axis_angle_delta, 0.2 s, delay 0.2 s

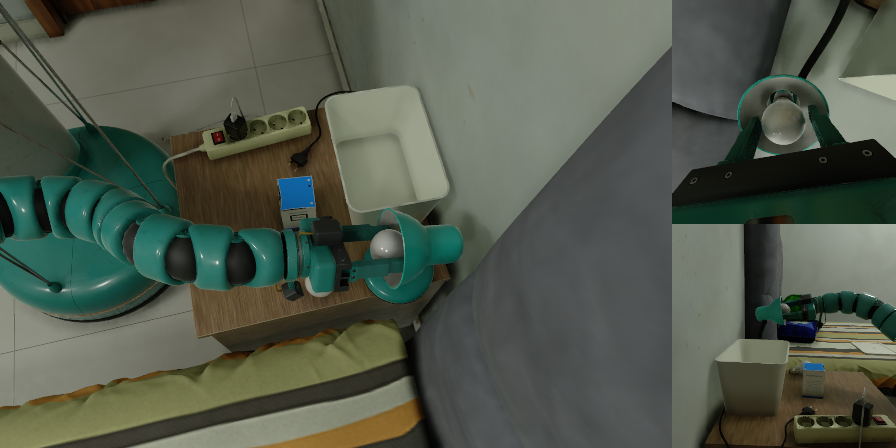R 801 130 243, 75 63 -20, -63 58 -52, 65. Camera 852 -116 900, -19 33 -92, 85 52 1

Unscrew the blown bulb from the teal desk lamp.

position: 0.0 0.0 0.0; rotation: -0.72 -0.64 0.25 1.0; gripper: 5.0
